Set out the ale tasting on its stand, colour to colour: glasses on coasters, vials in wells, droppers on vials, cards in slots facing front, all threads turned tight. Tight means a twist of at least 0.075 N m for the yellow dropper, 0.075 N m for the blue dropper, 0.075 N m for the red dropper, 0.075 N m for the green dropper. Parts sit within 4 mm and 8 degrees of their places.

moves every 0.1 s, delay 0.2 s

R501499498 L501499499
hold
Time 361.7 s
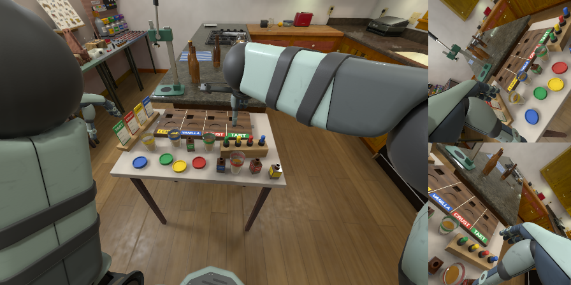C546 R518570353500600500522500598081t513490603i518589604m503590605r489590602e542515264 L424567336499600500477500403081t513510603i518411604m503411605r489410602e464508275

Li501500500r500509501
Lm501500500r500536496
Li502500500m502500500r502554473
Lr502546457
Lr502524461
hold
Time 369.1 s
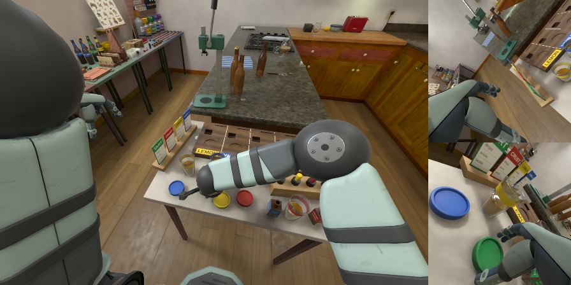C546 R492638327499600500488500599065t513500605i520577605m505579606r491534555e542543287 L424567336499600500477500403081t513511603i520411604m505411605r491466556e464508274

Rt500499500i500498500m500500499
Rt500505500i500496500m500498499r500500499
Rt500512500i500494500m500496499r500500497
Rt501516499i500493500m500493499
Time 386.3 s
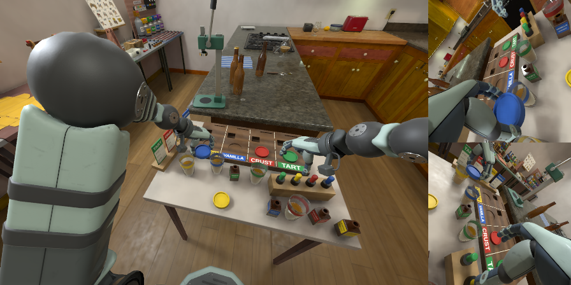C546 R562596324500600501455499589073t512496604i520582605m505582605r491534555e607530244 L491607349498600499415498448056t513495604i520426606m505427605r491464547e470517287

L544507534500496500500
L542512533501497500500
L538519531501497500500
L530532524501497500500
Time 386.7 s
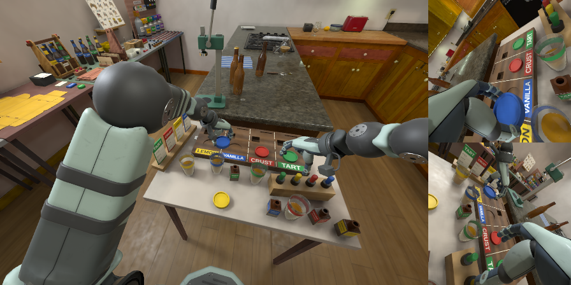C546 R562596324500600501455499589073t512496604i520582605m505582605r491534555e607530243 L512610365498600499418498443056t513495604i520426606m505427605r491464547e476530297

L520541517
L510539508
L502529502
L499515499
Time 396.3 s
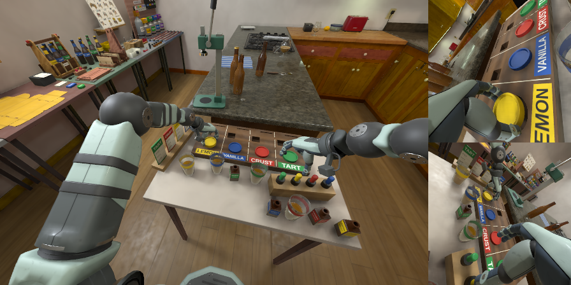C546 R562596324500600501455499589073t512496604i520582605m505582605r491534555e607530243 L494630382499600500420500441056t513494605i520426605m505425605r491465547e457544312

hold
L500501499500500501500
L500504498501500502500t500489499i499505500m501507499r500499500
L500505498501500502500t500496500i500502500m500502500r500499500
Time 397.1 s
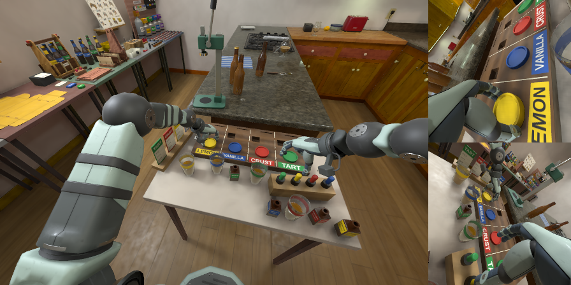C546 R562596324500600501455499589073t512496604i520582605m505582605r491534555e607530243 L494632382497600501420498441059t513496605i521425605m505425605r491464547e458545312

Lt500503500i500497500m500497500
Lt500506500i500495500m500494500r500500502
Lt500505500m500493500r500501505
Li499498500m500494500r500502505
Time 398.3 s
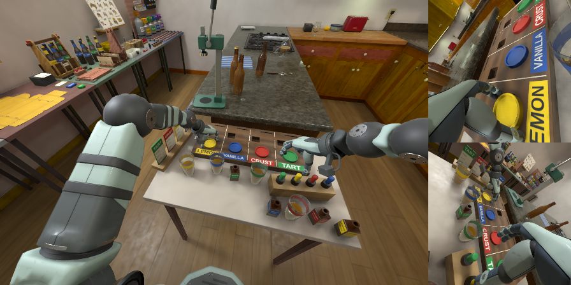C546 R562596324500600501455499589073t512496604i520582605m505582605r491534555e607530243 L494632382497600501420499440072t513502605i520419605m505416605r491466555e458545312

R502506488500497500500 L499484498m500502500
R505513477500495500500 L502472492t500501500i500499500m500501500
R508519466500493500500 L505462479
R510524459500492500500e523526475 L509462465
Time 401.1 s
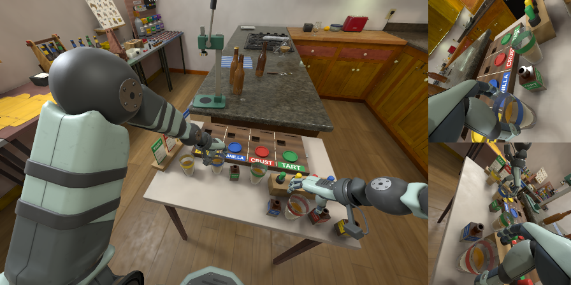C546 R567613302499600501440499580073t512496604i520582605m505582605r491534555e621547227 L502622349499600500420499440053t513493605i520427605m505427605r491466553e464521294

Li499510499r500500498
hold
Lr500500498
hold
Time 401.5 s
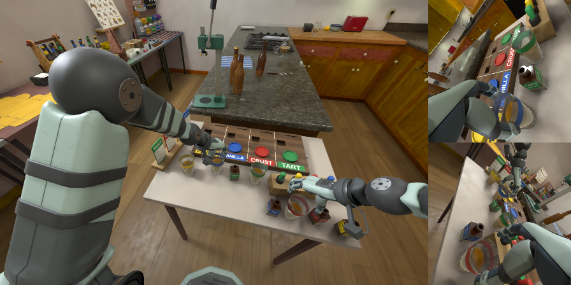C546 R567613302499600501440499580073t512496604i520582605m505582605r491534555e621547227 L502622349499600500420499440052t513492605i520428605m505427605r492466551e464521295

L499495499
L499488499r500499498
L501478501
L504467505
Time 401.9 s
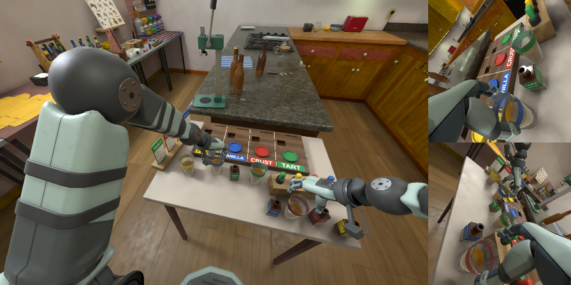C546 R567613302499600501440499580073t512496604i520582605m505582605r491534555e621547227 L502622349499600500420499440052t513493605i520428605m505427605r492466549e464521294

L511464513
L520469525r500499499
L527481534
L531494538
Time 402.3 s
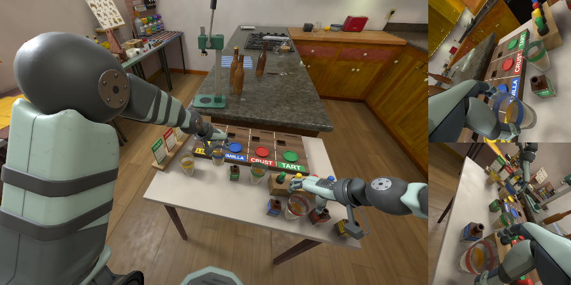C545 R567613302500600501440499580073t512496604i520582605m505582605r491534555e621547227 L505610352499600500420499440052t513493605i520428605m505428605r491465548e464517290

L531503537
L528507534
L521508526
L512508515
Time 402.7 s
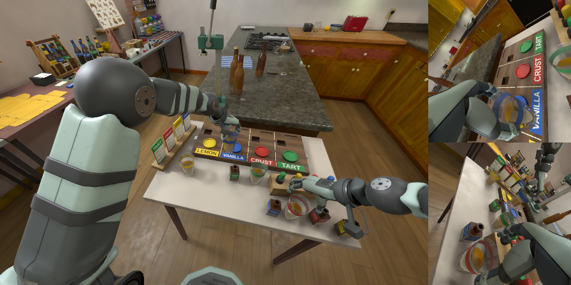C546 R567613302499600501440499580073t512496604i520582605m505582605r491534555e621547227 L517607367499600499420498440052t513493605i520428605m505428605r491464547e468526297

L505506507
hold
hold
L499499499
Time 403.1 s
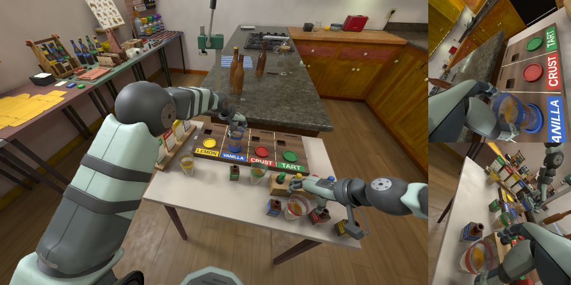C546 R567613301499600501440499580073t512496604i520582605m505582605r491534555e621547227 L524610375499600500420499440052t513493605i520428605m505428605r491464547e472535303

L499499499
L499500499
L499502499501500501500
L499505498t500491499i500505500m500505499
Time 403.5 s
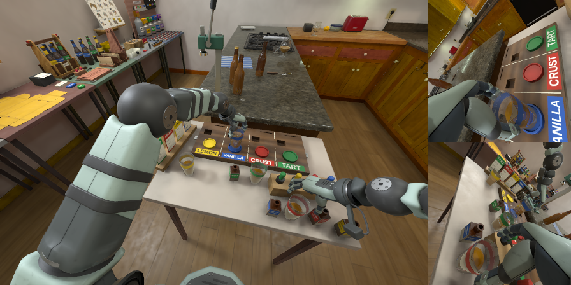C546 R567613301499600501440499580073t512496604i520582605m505582605r491534555e621547227 L524611375499600500420499440052t513493605i520428605m505428605r491464547e472536304

L499506498t501500500i500501500m500501500
L499504499t500501500i500499500m500499500
L499502499
L498501499t499500500i500498500m500498500
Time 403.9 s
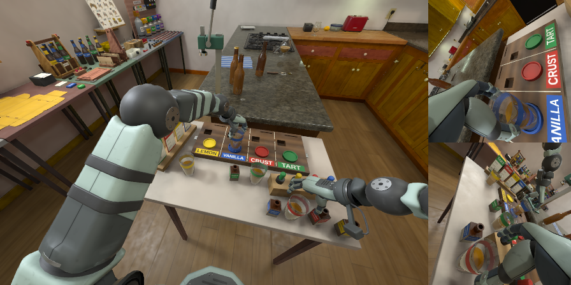C546 R567613302499600501440499580073t512496604i520582605m505582605r491534555e621547227 L524613375498600501420499440054t513494604i520428605m505428605r491464547e473537304

Lm500498500
Lt500504500i500495500m500495500
Lt500506500i500494500m500494500r500501504
Lr500502505
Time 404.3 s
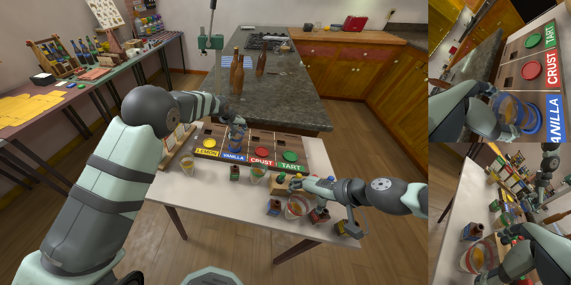C546 R567613302499600501440499580073t512496604i520582605m505582605r491534555e621547227 L524614375498600501420499440057t513495605i520426605m505425605r491464547e473537304

L499499499m500498500r500502506
R499504499 L499494499r500501505
R499513499 L499485499r500500504
R499519499t500505500i500496500m500496500 L499471499t500502500i500498500m500498500
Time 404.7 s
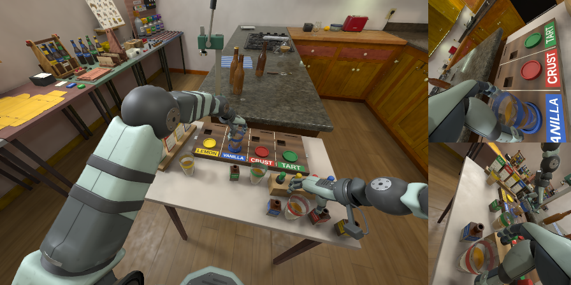C546 R567613302499600501440499580073t512496604i520582605m505582605r491534555e621547227 L524614375498600501420499440068t513501605i520420605m506420605r492466552e473537304

R499520499t500508500i500493500m500493500 L498458498
R499514499t500511500i500490500m500490500 L488462492t500502500
R499506498t500503500i500498500m500498500 L469482482
Rt500509500i499496500m500496500r500500499 L455500476
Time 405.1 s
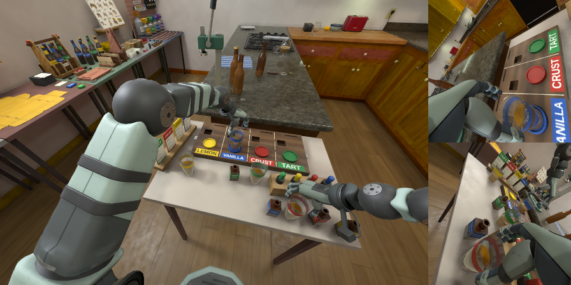C546 R567620302499600501440499580066t512500604i520578605m505579605r491534555e621549229 L524603375498600501420499440071t513502605i520418605m506419605r492466555e471532301

R498499499t501515499i499493500m500494499r500500497 L450508473
Rt501519499i499490500m500490499 L451511473
L452512473499501499500
Rt501518499i499489500m500490499r500500498 L452512474
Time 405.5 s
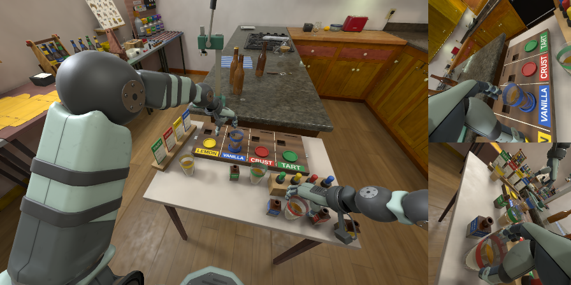C546 R567622302500600501440499580054t512507604i520573605m505574605r491534553e622550230 L506601365498600501420499440073t513503604i520418605m506418605r492466555e461519293

Rt501518498r500500498 L452512474
Rr500500498 L453513474
Rr500500498 L454514475e481495494
L461514479
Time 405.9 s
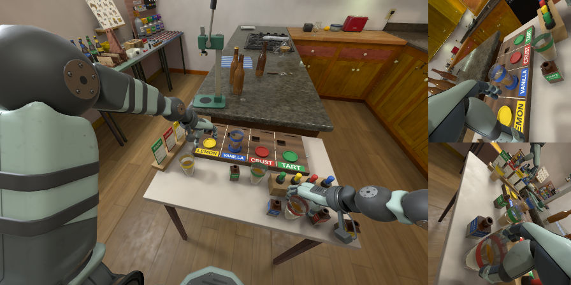C546 R567622302499600501440499580053t513507605i520573606m505573605r491534551e622550230 L487606355500600500420500441073t513503604i520418605m506418605r492466555e451514289

Rr500501498 L474514485
L486511492
hold
hold
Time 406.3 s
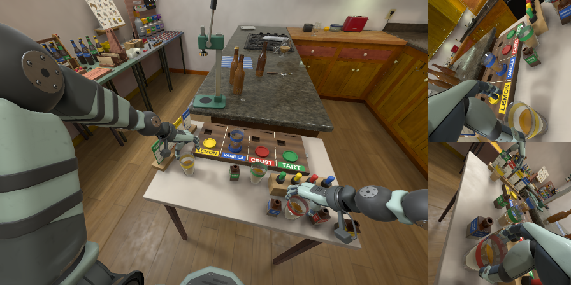C545 R567622302500600501440499580053t513507605i520573606m505573605r491534549e622550230 L473612347500600500420500441073t513503604i520418605m506418605r492466555e446514289

Rt500518498r500501499
hold
R499495499
R499488499
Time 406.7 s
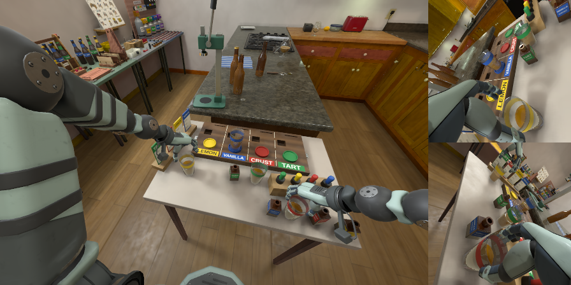C546 R567622302500600501440499580053t512507605i520572606m505573605r491535548e622550230 L472613347500600500420500441073t513503604i520418605m506418605r492466555e446514289

R499477500
R499465500
R498454503
R498448508
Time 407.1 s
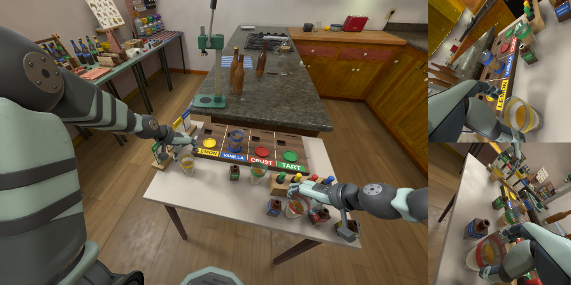C546 R567618302499600501440499580053t512507605i520572606m505573605r491536547e621548228 L472613347499600500420500441073t513503604i520418605m506418605r492466555e446514288

R496449516499501499500e489478509
R494453526500502500500e486478519
R492466536500503500500e481476529
R491482545500504500500
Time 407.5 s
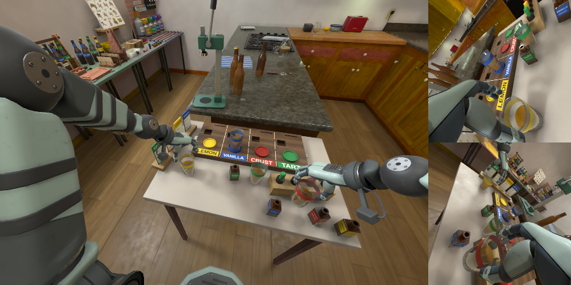C545 R566595307500600500441500581053t512507605i520572606m505573605r491536547e616538230 L472613347499600500420500441073t513503604i520418605m506418605r492466555e446514289

R490495551500504500500
R489501553500504500500
R490503553501504500500
R490503552501504500500
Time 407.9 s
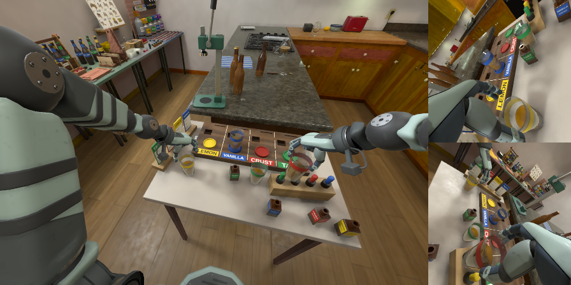C546 R563589326500600500445500584053t512507605i520572606m505573605r491536547e606530247 L472613347499600500420500441073t513503604i520418605m506418605r492466555e446514289

R490503552501504500500
R490504552501504500500
R490510550501504500500
R491519546501504500500
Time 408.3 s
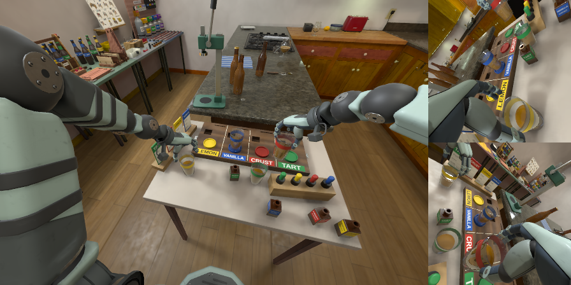C546 R559591348499600500450500586053t512507605i520572606m505573605r491536547e594531265 L472613347499600500420500441073t513503604i520418605m506418605r492466555e446514288

R494529536501504500500
R497537523
R499535510 L500499498
R501526502
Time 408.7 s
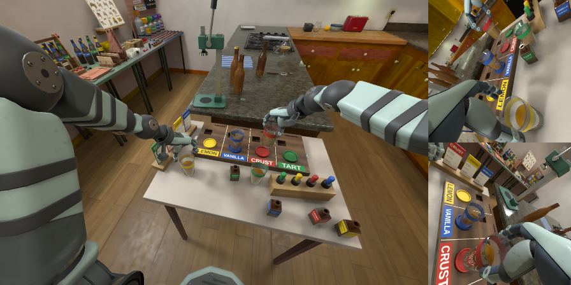C546 R556598365499600500454500589053t512507605i520572606m505573605r491536547e585537276 L472613347500600500420500441073t513503604i520418605m506418605r492466555e446514288

R501514499
R500505498
hold
R500499499
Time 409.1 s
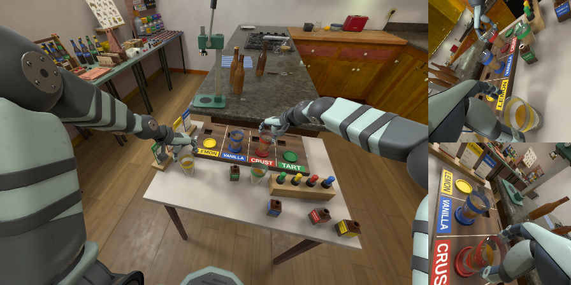C546 R555610368499600500455499589053t512507605i520572606m505573605r491536547e584543280 L472613347500600500420500441073t513503604i520418605m506418605r492466555e446514288

hold
hold
R500501498
R500504498t501514499i500493500m500493499
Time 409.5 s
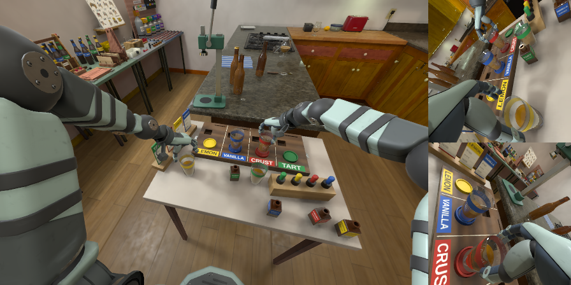C546 R555611368499600500455499589053t512507605i520572606m505573605r491536547e585544280 L472613347500600500420500441073t513503604i520418605m506418605r492466555e446514288

R500505498t500505500i500498500m500498500
R500504498t500499500i500501500m500501500
R500503498
R500502498t500499500i500501500m500501500
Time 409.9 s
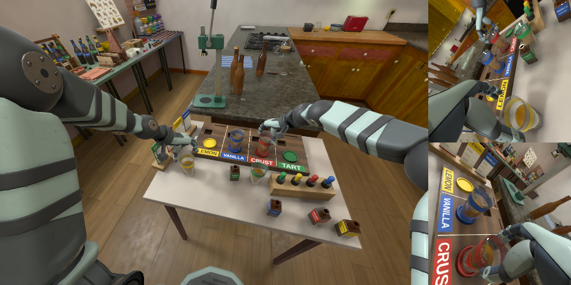C546 R555613368499600500455499589054t512507605i520573606m505573605r491536547e585545280 L472613347500600500420500441073t513503604i520418605m506418605r492466555e446514288

Ri500501500m500501500
Rt500497500i500503500m500503500
R500500499t500493500i500506500m500506500r500499502
Rt501494500m500505500r500499504
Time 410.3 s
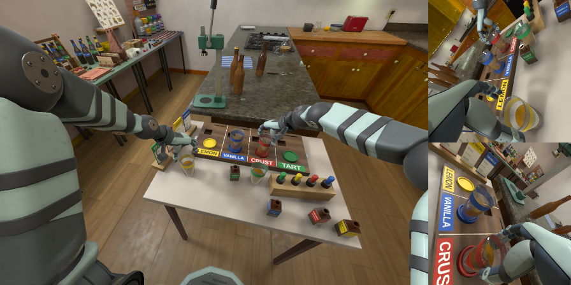C546 R555614368499600501455499589057t512505605i520575606m505575605r491536547e585545281 L472613347500600500420500441073t513503604i520418605m506418605r492466555e446514288

Ri500503500r500499504
R500498499r500499505 L500501499
R500491499r500499504 L500509499
R500481498t500498500i500502500m500502500r500499504 L500517499t500498500i500502500m500502500
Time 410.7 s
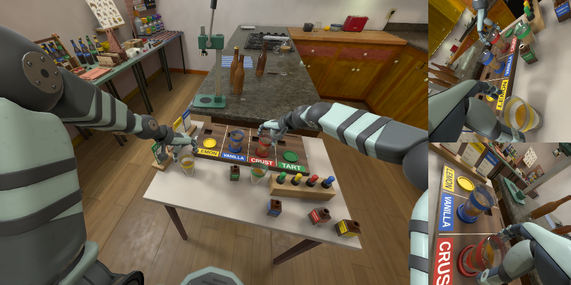C546 R555614368499600500455499589068t512499605i520580606m505580605r491535551e585545281 L472613347500600500420500441073t513503604i520418605m506418605r492466555e446514288

R499469496 L500520499t500495500i500506500m500505500
R497464491t500498500 L499518499t500491500i500509500m500508500
R490478476 L499510499t500490500i500505500m500510500
R485498461e519489481 Lt500495500m500502500
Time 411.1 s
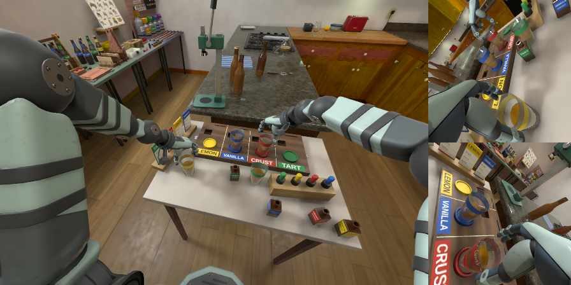C546 R555607368499600500455499589071t512498605i520582606m505581605r491534555e584541279 L472619347500600500420500441069t513502605i520420605m506420605r492466555e446517292

R483511453 L501499498t500490500i499506500m500505499r500500498
R484515452 Lt500483499i499510500m500508499
R483517454 Lt501483499m500509499r500500498
R484518458 Lt501483498i500510500m500510499r500500498
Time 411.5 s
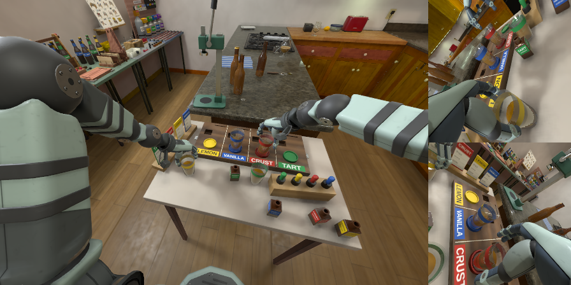C546 R549604352499600501455499589073t512497605i520582606m505582605r491534555e593535269 L472622347500600500420500441054t513493605i520426605m506426605r492466554e446519294

R488517470 Lt502482498r500500498
R493515482 Lr500500498
R497509492 Lr500500498
hold
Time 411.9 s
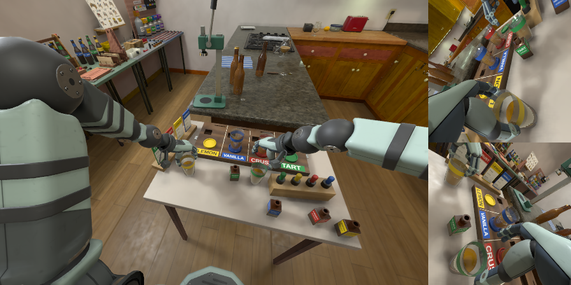C546 R543612338499600501455499589073t512497605i520582606m505582605r491534555e596535266 L472622347500600500420500441052t513493605i521427605m506428605r492466552e446519294

Lr500500498
hold
hold
Lr500499498
